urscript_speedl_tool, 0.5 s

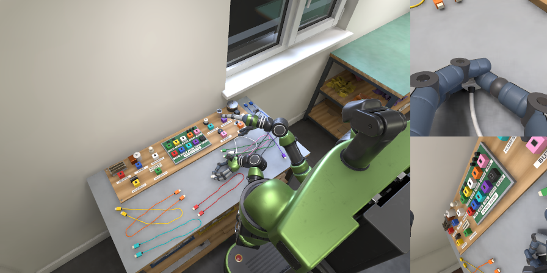R 122 971 814, -70 62 36, 63 77 -10, 126, tips 0 -75 145, 12 74 146, -12 74 146. L 32 1178 652, -86 42 -29, -20 24 95, 0, tips 0 4 142, 12 3 142, -12 -18 148. Base. Camera 1995, -1 79 61, 100 2 0

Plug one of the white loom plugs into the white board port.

speedl(in_tool([0.000, 0.000, 0.000, 0.00, 0.00, 0.00]), a=5) # right
rq_move(0) # right
set_thumb([0.000, 0.000, 0.000]) # right
set_index([0.000, 0.000, 0.000]) # right
set_middle([0.000, 0.000, 0.000]) # right
speedl(in_tool([0.025, -0.006, -0.012, -0.24, -0.06, -0.18]), a=5) # left
rq_move(255) # left
set_thumb([0.000, 0.005, 0.005]) # left
set_index([0.000, -0.004, 0.003]) # left
set_middle([0.000, -0.001, 0.001]) # left
set_base([0.000, 0.000, 0.000])
